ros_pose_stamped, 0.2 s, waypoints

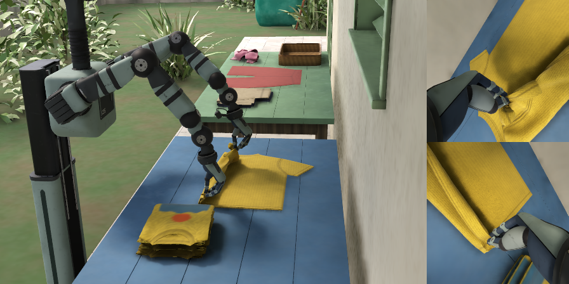R 522 -164 847, -43 0 -90, 90 1 -43, 0, tips 13 32 105, 18 43 106, 3 43 106, -11 38 103. L 580 169 881, -29 0 -96, -94 18 28, 0, tips 14 -28 104, 18 -39 104, 3 -36 104, -10 -38 102. Base. Camera 850 -1842 1640, -17 93 -34, 99 17 -4
right_pose: {position: {x: 0.5215, y: -0.1642, z: 0.8470}, orientation: {x: -0.685, y: -0.694, z: 0.158, w: 0.156}}
right_gripper: {position: 0.0000}
right_thumb: {thumb_x: 0.0134, thumb_y: 0.0315, thumb_z: 0.1054}
right_index: {index_x: 0.0180, index_y: 0.0429, index_z: 0.1057}
right_middle: {middle_x: 0.0026, middle_y: 0.0426, middle_z: 0.1060}
right_ring: {ring_x: -0.0105, ring_y: 0.0382, ring_z: 0.1026}
left_pose: {position: {x: 0.5803, y: 0.1689, z: 0.8812}, orientation: {x: 0.635, y: -0.759, z: -0.092, w: 0.113}}
left_gripper: {position: 0.0000}
left_thumb: {thumb_x: 0.0136, thumb_y: -0.0276, thumb_z: 0.1040}
left_index: {index_x: 0.0180, index_y: -0.0386, index_z: 0.1043}
left_middle: {middle_x: 0.0034, middle_y: -0.0359, middle_z: 0.1044}
left_ring: {ring_x: -0.0105, ring_y: -0.0381, ring_z: 0.1025}
base: {forward: 0.0000, left: 0.0000, turn_left: 0.000}

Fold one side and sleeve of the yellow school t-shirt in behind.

right_pose: {position: {x: 0.5255, y: -0.1636, z: 0.8410}, orientation: {x: -0.682, y: -0.691, z: 0.170, w: 0.169}}
right_thumb: {thumb_x: 0.0171, thumb_y: 0.0670, thumb_z: 0.0858}
right_index: {index_x: 0.0148, index_y: 0.0217, index_z: 0.0947}
right_middle: {middle_x: 0.0045, middle_y: 0.0309, middle_z: 0.1001}
right_ring: {ring_x: -0.0105, ring_y: 0.0385, ring_z: 0.1026}
left_pose: {position: {x: 0.6000, y: 0.1722, z: 0.8612}, orientation: {x: 0.620, y: -0.768, z: -0.096, w: 0.124}}
left_thumb: {thumb_x: 0.0164, thumb_y: -0.0579, thumb_z: 0.0893}
left_index: {index_x: 0.0145, index_y: -0.0204, index_z: 0.0938}
left_middle: {middle_x: 0.0046, middle_y: -0.0291, middle_z: 0.0997}
left_ring: {ring_x: -0.0105, ring_y: -0.0388, ring_z: 0.1025}
